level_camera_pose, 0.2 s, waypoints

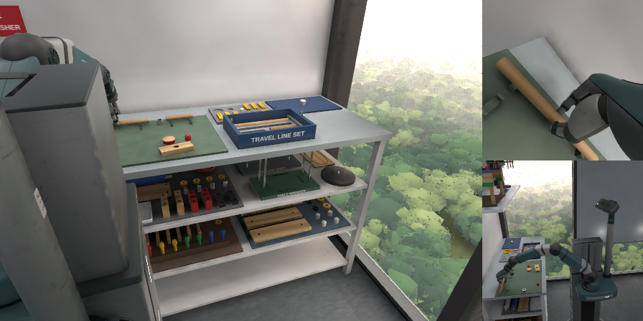R -481 426 1070, 16 99 5, -31 0 95, 4, tips 15 33 124, 16 61 125, 7 44 69. Base. Camera 460, 0 49 87, 100 -1 0
R380607517516599505469500595004t500500500i500500500m500500500 B500500500

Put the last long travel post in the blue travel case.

R380604517515599505469500595000t501510497i501491497m500500495
